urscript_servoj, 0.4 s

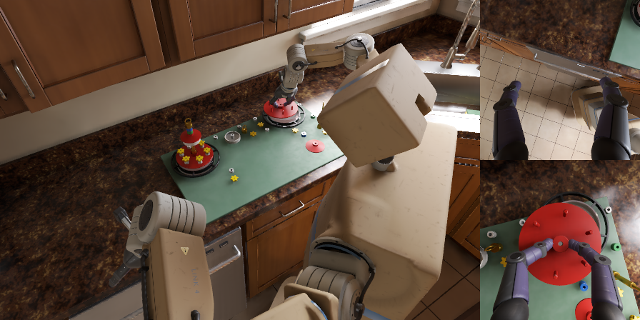R joints 115 58 -122 90 -73 -15 -103, 465 -542 114, 31 -35 -88, -74 -68 0, 21, tips 0 -18 146, 0 19 146. L joints 156 56 -126 120 -73 18 -129, 407 350 294, 46 -8 -88, -17 -98 0, 126, tips 0 75 146, 0 -74 147. Torso joints 566. Base. Camera 31 528 917, 37 -60 -70, -87 -49 -4
servoj([2.0057, 1.0184, -2.1309, 1.5718, -1.2676, -0.2573, -1.8048]) # right
rq_move(212) # right
set_thumb([0.000, -0.018, 0.146]) # right
set_index([0.000, 0.019, 0.146]) # right
servoj([2.7208, 0.9837, -2.1907, 2.0966, -1.2755, 0.3098, -2.2429]) # left
rq_move(0) # left
set_thumb([0.000, 0.075, 0.146]) # left
set_index([0.000, -0.074, 0.147]) # left
set_torso([0.566])
set_base([0.000, 0.000, 0.0000])

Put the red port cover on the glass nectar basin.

servoj([1.9866, 1.0530, -2.1443, 1.4166, -1.2080, -0.2319, -1.9405]) # right
rq_move(242) # right
set_thumb([0.000, -0.004, 0.141]) # right
set_index([0.000, -0.003, 0.137]) # right
set_base([0.000, 0.000, 0.0002])
